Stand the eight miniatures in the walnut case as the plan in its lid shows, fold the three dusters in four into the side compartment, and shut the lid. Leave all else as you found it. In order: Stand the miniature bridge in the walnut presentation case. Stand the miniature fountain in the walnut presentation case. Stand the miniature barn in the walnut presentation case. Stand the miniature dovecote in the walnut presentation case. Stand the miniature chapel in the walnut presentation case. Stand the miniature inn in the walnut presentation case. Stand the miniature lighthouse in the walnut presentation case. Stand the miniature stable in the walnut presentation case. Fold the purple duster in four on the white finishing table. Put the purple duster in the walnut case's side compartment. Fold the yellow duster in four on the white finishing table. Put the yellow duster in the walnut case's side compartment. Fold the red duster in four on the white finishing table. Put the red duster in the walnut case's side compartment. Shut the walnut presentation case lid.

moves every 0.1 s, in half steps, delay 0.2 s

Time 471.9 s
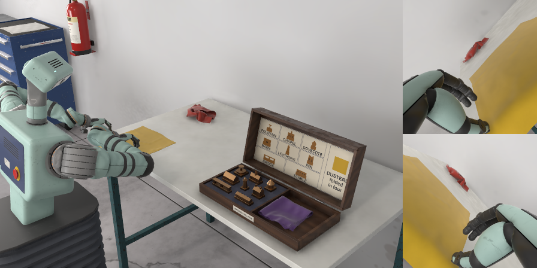C525 R417722691533590528569457559030t512517605i518560605m503560606e439699611 L381723733532591528431542441032t512485605i518441605m503440605e284659711

R474498478524500474500t500495500i500506500m500505500e484520497 L474498476524500474500t500504500i500494500m500494500
R474508476522500474500t500499500i500501500m500501500 L476508476525500472500t500502500i500498500m500498500
R476512476522500474500t500494500i500506500m500506500 L476512476523500472500t500506500i500494500m500494500
R476512478522500474500t500499500i500501500m500501500e473536486 L476512478523500472500t500502500i500498500m500498500
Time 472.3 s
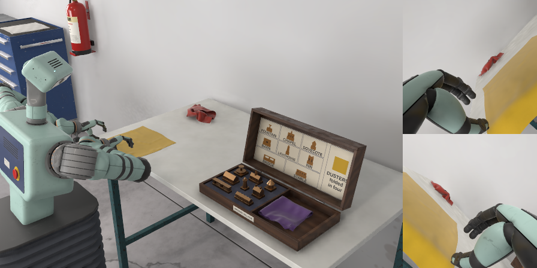C525 R412722686549576542558435550038t512514605i518565605m503564606e436704610 L376722728549576542442564450038t513486604i518435605m503435605e280662708

R476512478523502472500t501493500i500506500m500506500e469540483 L476514478525500472500t500506500i500494500m500494500
R478516478525502472500t501498500i500501500m500501500e471536483 L478516480525500472500t500502500i500499500m500498500
R487524485524500474500t500494500i500506500m500506500e475530486 L485524485525500472500t500505500i500495500m500495500
R495532493522500474500t500499500i500502500m500502500e475526488 L493532493524500474500t500502500i500498500m500498500
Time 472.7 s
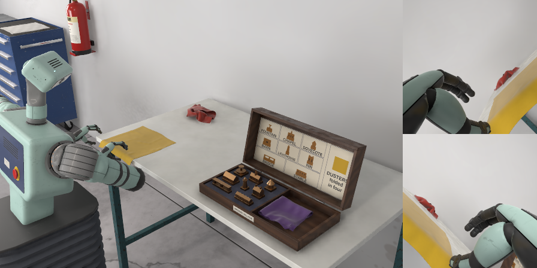C525 R407724682563556554543417536047t513510605i518569606m503569606e430712606 L371724725563556554457583463047t512491604i518430606m503430605e275676704

R502536500520500474500t500496500i500504500m500505500e475524490 L502536500522500476500t500504500i500496500m500497500
R509534507520498478500e477520492 L510534505518500478500
R521522514513498485500e486510497 L519522512511500485500
R528510521e496500502 L528510521507500493500
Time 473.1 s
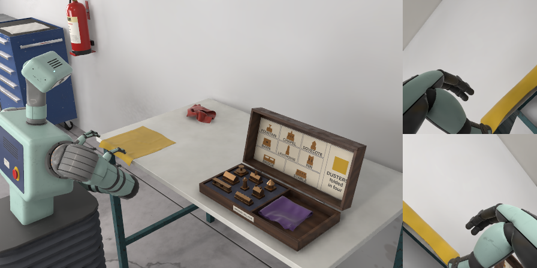C525 R408731683572533561525406521054t513507605i518572606m503573606e425717604 L372732725571534561474594478054t512494604i518427606m503427605e276694699

R526502520502500498500e500496504 L526502520
R523498516e502496504 L521498516
R515496511e502498502 L515496511
R511496507e500498500 L511496509
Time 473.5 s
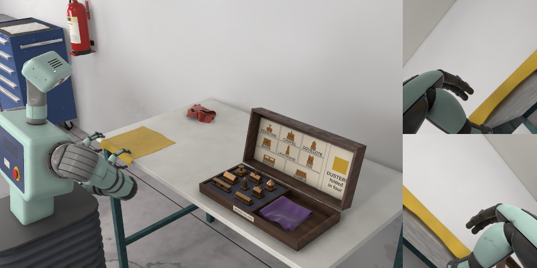C525 R414733687573529562522404519055t513506605i518573606m503574606e424717604 L377733729573530562477596481055t512495604i518426606m503427605e281699700

L506496503
hold
hold
hold
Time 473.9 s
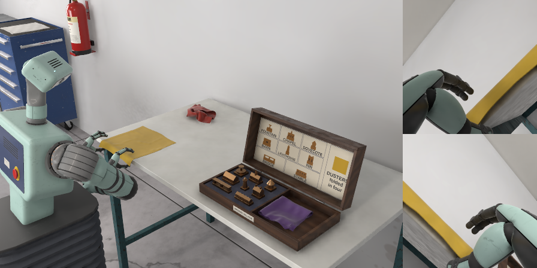C525 R415733689573529562522404519055t513506605i518573606m503574606e425717604 L379733731573530562477595481055t512495604i518426606m503427605e282699700

R502492500t500499500i500501500 L502492500t500499500i500501500
R502488500t500505500i500497500m500498499 L502488500t500497500i500502500m500503500
R500488498t500501500i500499500 L500488498t500495500i500504500m500505500
R498490496t500506500i500494500m500493500 L498490496t500495500i500507500
Rt500503500i500496500m500495500 L498492496t500495500i500504500m500505500
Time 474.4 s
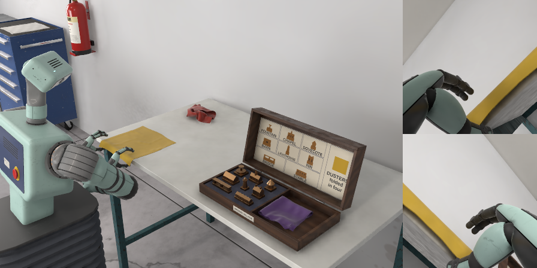C525 R415732689573529562522404519053t513507605i518572606m503573605e425717604 L379732731573530562477595481052t512493604i518428606m503428605e282698701

R498496496t500506500i500494500m500493501 L498494496t500493500i500506500m500507500
R498496496t500510500i500490500m500490500 L496496496t500490500i500505500
R497496494t500511500i500488500m500493500 L496498496t500489500i500508500m500507500
R497498494t500511500i500489500m500493500 L497496494t500490500i500511500m500506500
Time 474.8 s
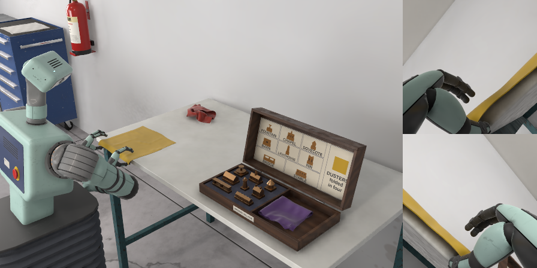C525 R415731689573529562522404519042t513512605i518567606m503566606e425717604 L379731731572530562477595481039t513487604i518434606m503435605e281698701

R497498494t500511500m500493500 L495496493t500495500i500507500m500507500
R495496493t500505500i500493500m500489500 L495496493t500496500i500506500m500508500
Rt500504500i500494500m500494500 Lt500497500i500506500
Rt500504500m500495500 Lt500496500i500506500m500506500
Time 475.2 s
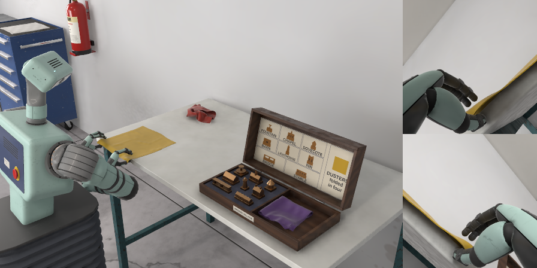C525 R414731688573529562522404519018t513525605i518554606m503556606e425717604 L378731730572530562477595481020t513477605i518444606m503443606e281698700

Rt500508498i500495498m500498499 Lt500495500i500507500m500506500
R498496496t500503500i500496500m500497500 L498498496t500495500i500507500m500506500
Rt500505500i500495500m500494500 Lt500495500i500507500m500506500
R498498496m500495500 Lt500495500i500507499m500506500
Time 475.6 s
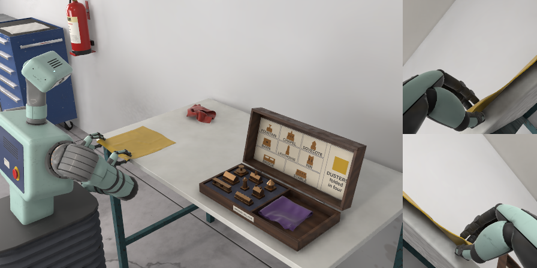C525 R414731688573529562522404519006t513530604i518548605m503550605e425717603 L378731730573530562477595481009t513472605i518451606m503451606e281698700

Rt500505500i500494500m500494500 Lt500495500i500507498m500506500
Rt500506500i500494499m500494500 Lt500494500i500506498m500506499
Rt500506500m500494500 Lt500493499m500506499
Rt500508499i499494498m500495499 Li499502499m501502499
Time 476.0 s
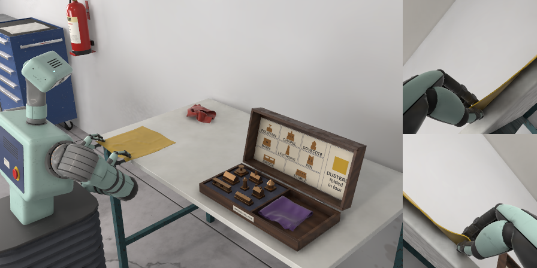C525 R414731687573529562522404519000t513533605i518544606m503544606e425718603 L378731730573530562477595481000t513469605i518457606m503458606e281698700

R500496498t501515495i498491496m501495497 Lt501485494i498509496m501506497
Rt503527489i497483492m501490494 Lt502476489i497516493m501509495
Rt504534484i497479489m501488493 Lt503470485i497521490m501512494
hold
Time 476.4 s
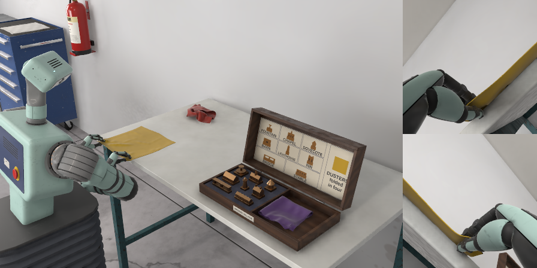C525 R414731687573529562522404519000t512534606i518543606m504542606e425717603 L378731730573530562477595481000t513467605i518456606m503459606e281698700

Lm502509495
Lm501509494
hold
hold
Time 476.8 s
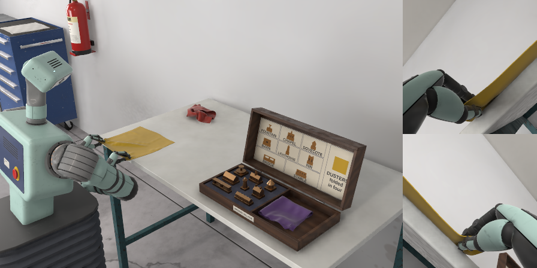C525 R414731687573529562522404519000t512536605i518541605m504541606e425717603 L378731730573530562477595481000t513465605i518457606m504461606e281698700

R500492498498500502500 L500490498500500502500
R502486498496500504500 L502484498498500504500
R504478500493500507500 L504476500493500505500
R506470503491500509500 L506468503491500509500
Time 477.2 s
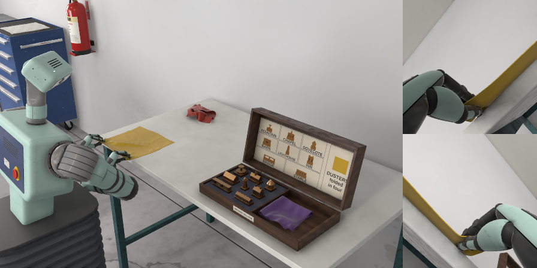C525 R414730688572531562524405521000t512536605i518541605m504541606e426717603 L378730730572532562476595480000t513465605i518457606m504461606e280696701

R508464505489500513500 L508462505489500513500
R511460507486500517500 L511458507486500517500e500442524
R515452509484500521500e525474512 L515452511484500521500e506430527
R517448512482500522500e523472514 L517448514482500522500e508422525
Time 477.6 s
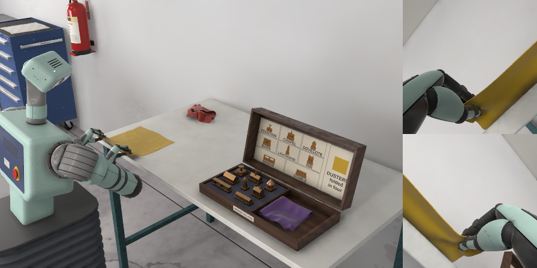C525 R415724689568544558533410529000t512536605i518541605m504541606e430714604 L379723731568544559467590471000t513465605i518457606m504461606e279686704

R519444514480500524500e519472514 L519444514480500524500e510414523
R519442514478500524500e513474515 L519442512478500526500e514410519
R519440514478500524500e509476517 L517440512478500526500e515408513
R517440512480500524500e502476518 L517440514478500526500e516412505
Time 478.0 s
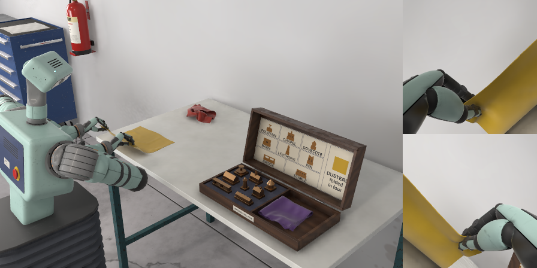C525 R419713692558564550548423542000t512537605i518541605m504541606e435708607 L383713734558564550452577458000t512464604i518456606m504460606e281668709

R515438509480500526500e496478522 L515438511480500526500e514416499
R513436507478500526500e490474525 L511434509480500526500
R512436505478500524500e491464529 L507432507478500526500
R508434505480500524500e495452534 L505432507478498526500
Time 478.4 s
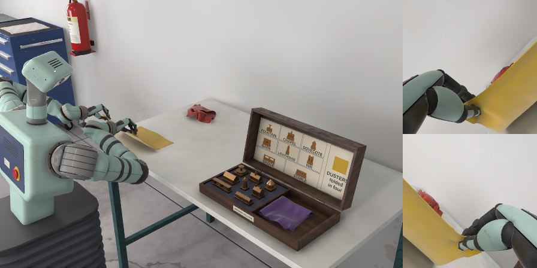C525 R422701695543582537562443554000t512537605i518541605m504542606e434703612 L386701737544581538438558448000t512463604i519457606m504460606e284650709

R508434503480502524500e497444536 L506434505478498524500
R508434503478502524500e497440536 L506434505478500524500
R506434503478500524500e495436532 L506432503478500524500
R504436500480500522500e496434528 L504436500480500524500
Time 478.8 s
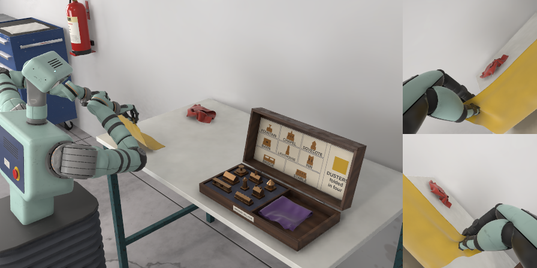C525 R423687696527594523571465561000t512537605i518542605m504542607e433692619 L387687738528593524430537439000t511461604i519457606m504459606e285642708

R500440496484500519500e496440522 L498440498482500522500
R497444492486500517500e494448520 L493448493484500519500
R493450487489500513500e497452514 L491452489489500513500
R489456485493502509500e509448507 L489456487491500511500
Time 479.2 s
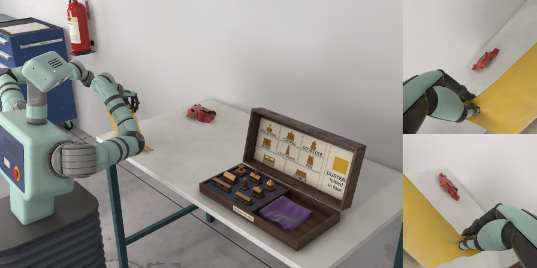C525 R423675696511599510575485565000t512537605i519542605m504542607e431679625 L387675738513599510425516436000t512461603i519456606m504458607e290645711

R489462485493502507500e522440500 L487462487493500509500
R491468485493500505500e524440496 L489468489495500508500
R493470487495500506500e518450496 L493474491495500506500
R495476488e514460495 L495478493495500506500
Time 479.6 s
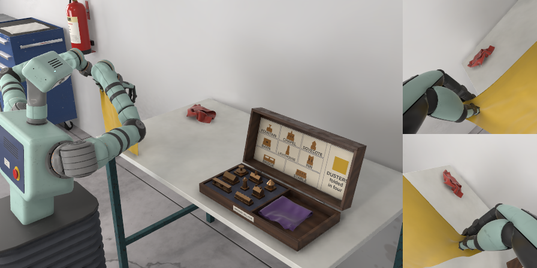C525 R420667694506600504575493565000t512537605i519542605m504542607e435667625 L384667735506600505424508435000t512461603i519456606m504458607e292644712

R495484490498502504500 L494482495
R497486492 L494486495498498502500
hold
hold
